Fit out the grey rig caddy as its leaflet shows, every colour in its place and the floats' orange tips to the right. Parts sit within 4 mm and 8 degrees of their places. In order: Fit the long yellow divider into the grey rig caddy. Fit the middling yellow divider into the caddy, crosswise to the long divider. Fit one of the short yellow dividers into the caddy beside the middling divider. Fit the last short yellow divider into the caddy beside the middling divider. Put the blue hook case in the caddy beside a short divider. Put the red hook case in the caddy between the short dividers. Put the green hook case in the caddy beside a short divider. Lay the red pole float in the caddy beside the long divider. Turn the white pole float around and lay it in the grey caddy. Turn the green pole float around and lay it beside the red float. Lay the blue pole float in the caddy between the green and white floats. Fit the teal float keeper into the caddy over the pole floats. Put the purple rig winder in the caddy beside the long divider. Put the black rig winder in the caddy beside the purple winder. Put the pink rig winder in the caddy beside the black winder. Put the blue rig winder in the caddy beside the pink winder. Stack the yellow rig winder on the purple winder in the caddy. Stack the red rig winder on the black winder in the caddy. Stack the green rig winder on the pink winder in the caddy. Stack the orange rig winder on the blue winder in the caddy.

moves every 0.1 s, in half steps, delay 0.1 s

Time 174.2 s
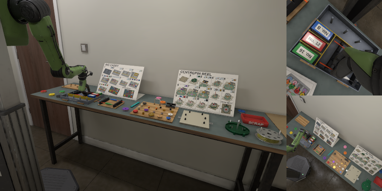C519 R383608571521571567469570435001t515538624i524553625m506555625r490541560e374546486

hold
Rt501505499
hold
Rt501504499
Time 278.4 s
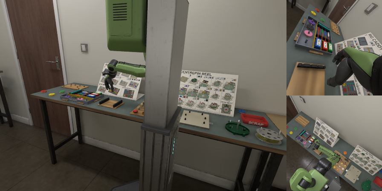C519 R443588535514599508439502579058t515510625i524584626m506583625r490540566e521543494

R502498499 B442502467
B437502465
B432502461
R502498499 B429502460
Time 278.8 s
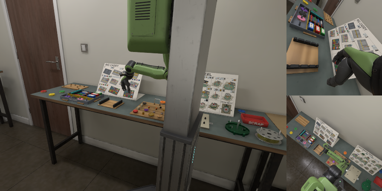C519 R477588530514599507447502585058t515510625i524584626m506583625r490540566e550543482

B426503457
B427503456
B427503458
B430503460
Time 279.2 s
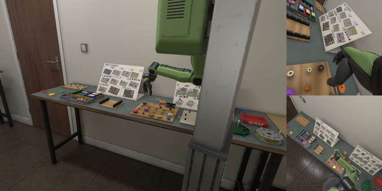C519 R520588520515599505458502591058t515510625i524584626m506583625r490540566e585543464

B434503462
B439502465
B446502470
B453501474
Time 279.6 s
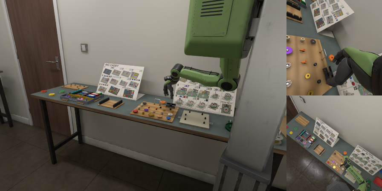C519 R555588506515599503468502595058t515510625i524584626m506583625r490540566e615543443

B462501478
B471501484
R495502503 B481501488
B490500495
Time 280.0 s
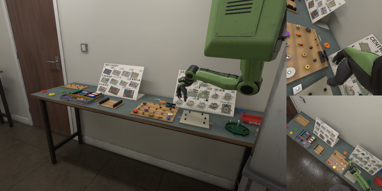C519 R574588497515599503473501596058t515510625i524584626m506583625r490540566e632543428

B497500493
B501500484
B501500470
R502500499 B500500457
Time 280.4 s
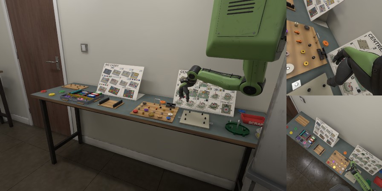C519 R578588497516599502476502597058t515510625i524584626m506583625r490540566e635543426

R505498497 B500500446
R505498497 B500500438
B500500430
B500500424
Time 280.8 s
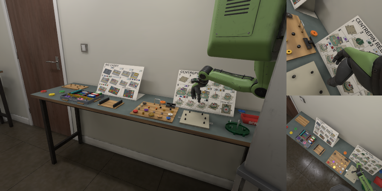C519 R600588495516599500491502600058t515510625i524584626m506583625r490540566e644543418

B500500420
R502500499 B500500417
B500500417
B500501419
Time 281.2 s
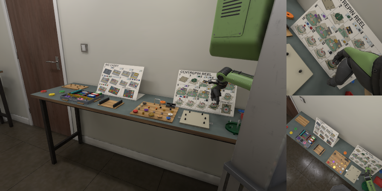C519 R631588488515599496514502599058t515510625i524584626m506583625r490540566e656543403

B500501423
B500501428
B501501436
B501501446
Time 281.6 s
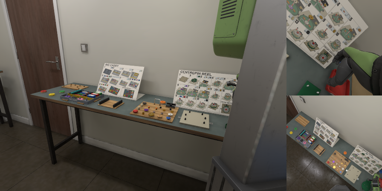C519 R658588475514599493535502594058t515510625i524584626m506583625r490540566e665543386

B500501457
R498500501 B500501469
R498498501 B500501483
hold
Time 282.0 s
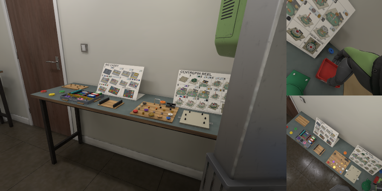C519 R671588466513599492545502589058t515510625i524584626m506583625r490540566e668543376

R499500504
hold
hold
hold
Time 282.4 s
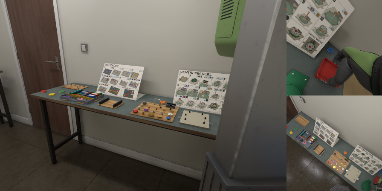C519 R671588466513599491546502589058t515510625i524584626m506583625r490540566e668543375

R507504512502502501500 B500500500
R516508530502504501500
R526516553504508501500
R535522568505510504500
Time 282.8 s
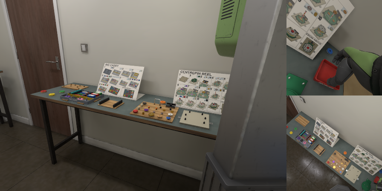C519 R673589470513599492547501588058t515510625i524584626m506583625r490540566e667543378

R541524576505512504500
R542524579505512504500
R541522581507512506500
R539522582507512506500
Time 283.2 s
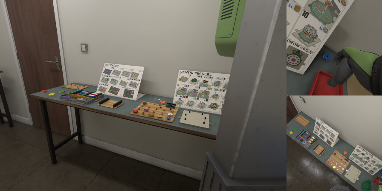C519 R681595486509599494554500584058t515510625i524584626m506583625r490540566e664543391

R536522583508512509500
R531524580508512509500
R522526562506510508500
R511524541504506507500
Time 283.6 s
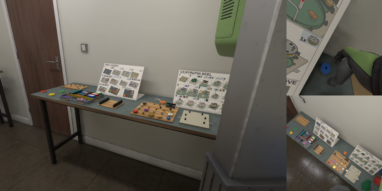C519 R687600503503600498561500579058t515510625i524584626m506583625r490540566e661539409

R505514520
hold
hold
hold
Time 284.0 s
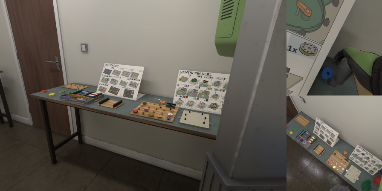C519 R688602507500600499563500578058t515510625i524584626m506583625r490540566e659536417

hold
hold
R496516499500498500500
R490532497500494500500
R490536499500492500500
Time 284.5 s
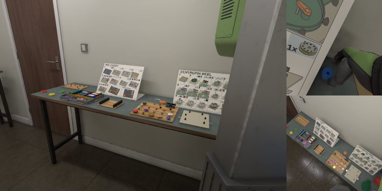C519 R688603507500600500562500578058t515510625i524584626m506583625r490540566e659536417

R496530501
R499524502502496501500
R500520500
R501512498
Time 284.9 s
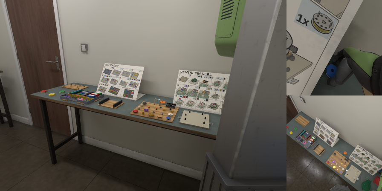C519 R687610507500600500559500581058t515510625i524584626m506583625r490540566e657536419

hold
hold
Rt500504500i500496500m500496500
Rt500505500i500495500m500495500
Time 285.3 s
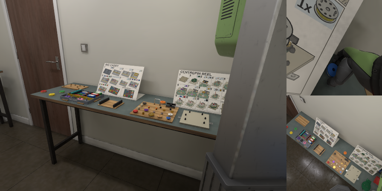C519 R687611506500600500559500581058t515510625i524584626m506583625r490540566e656536420

Ri500495500m500495500
Rt500504500i500495500m500495500
Rt500504500i500495500m500495500
Rt500504500i500494500m500495500
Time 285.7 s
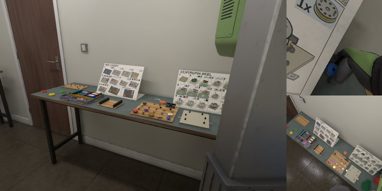C519 R687611506500600500559500581046t515515625i524577626m506577625r490540566e656536419

Rt500504500i500494500m500495500
Rt500501500i500499500m500499500
Rt501508499i499497499m500497499r500500499
Rt501515497i499494498m500495498r500500497
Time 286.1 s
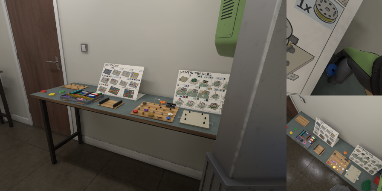C519 R687611506500600500559500581043t515516625i524574626m506574626r490540566e656536420

R500498500t501519496i499492498m500492497
R500486500500502500500r500500497
R499474498t501518497i499490499m500491498r500500497
R493462488499500498500
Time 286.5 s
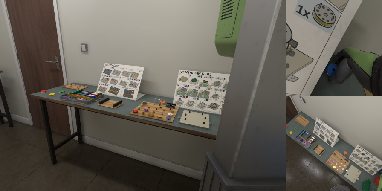C519 R687610506500600500559500580040t515518624i524574625m506574625r490540562e657536419

R485458473499496496500r500501497
R466458451500490494500
R449464431502488494500
R437468422501486496500i499491498r500501497
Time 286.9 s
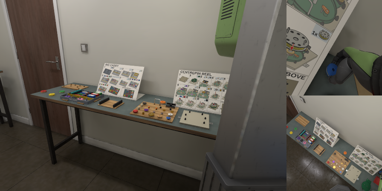C519 R682602499504600500556498583040t515518624i524573626m506574625r490541559e659540408

R434470419501486498500
R434470419500488500500
R437472422499488502500
R447476433499490502500
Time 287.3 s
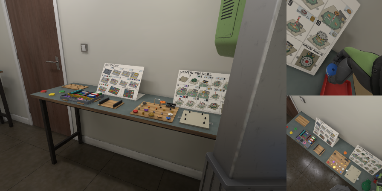C519 R670595483505600502548496588040t515518624i524573626m506573625r490542556e661545388

R457482448499492502500
R475490472
R488498490
hold
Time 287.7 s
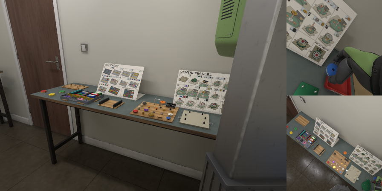C519 R663591474504600502544497590040t515518624i524573626m506573625r490542556e662546377

hold
hold
hold
B500500502
